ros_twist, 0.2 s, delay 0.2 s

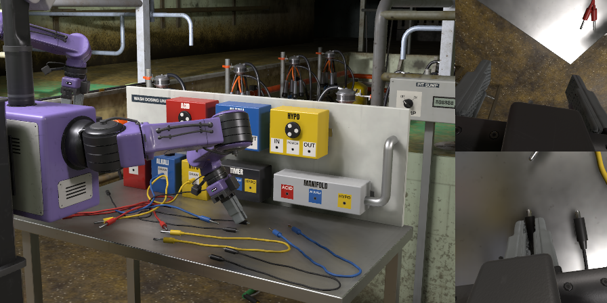R 523 -328 24, 10 -54 -84, -98 -18 0, 11. L 442 232 282, -6 13 -99, -91 -42 0, 94. Base. Camera -996 -1213 610, 83 51 -22, 52 -85 0

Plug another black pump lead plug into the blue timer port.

right_twist: {linear: {x: 0.040, y: 0.042, z: 0.207}, angular: {x: -0.02, y: -0.03, z: 1.06}}
right_gripper: {position: 0.000}
left_twist: {linear: {x: 0.000, y: 0.000, z: 0.000}, angular: {x: 0.00, y: 0.00, z: 0.00}}
left_gripper: {position: 0.094}
cmd_vel: {linear: {x: 0.000, y: 0.000}, angular: {z: 0.00}}
